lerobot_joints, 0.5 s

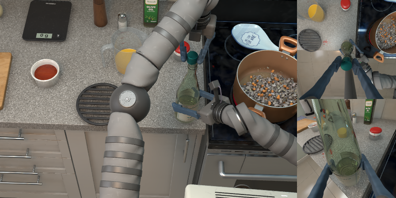R joints 55 27 -60 106 -159 63 10, 640 41 82, 63 58 -52, 68 -73 0, 78. L joints 111 1 -83 38 -138 144 153, 637 42 311, 0 0 -100, -17 -98 0, 31. Camera -270 186 1394, 57 -1 -82, 0 -100 2
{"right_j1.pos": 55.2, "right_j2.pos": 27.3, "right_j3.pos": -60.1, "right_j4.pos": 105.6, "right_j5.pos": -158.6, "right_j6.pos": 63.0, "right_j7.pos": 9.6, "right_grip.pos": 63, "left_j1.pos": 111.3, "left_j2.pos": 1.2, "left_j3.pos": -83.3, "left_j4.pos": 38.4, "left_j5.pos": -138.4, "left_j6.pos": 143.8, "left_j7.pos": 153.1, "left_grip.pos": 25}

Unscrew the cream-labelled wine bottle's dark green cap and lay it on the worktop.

{"right_j1.pos": 55.0, "right_j2.pos": 27.3, "right_j3.pos": -59.9, "right_j4.pos": 105.6, "right_j5.pos": -158.6, "right_j6.pos": 62.7, "right_j7.pos": 9.7, "right_grip.pos": 55, "left_j1.pos": 113.1, "left_j2.pos": 9.0, "left_j3.pos": -87.4, "left_j4.pos": 39.6, "left_j5.pos": -137.2, "left_j6.pos": 144.9, "left_j7.pos": 145.4, "left_grip.pos": 0}
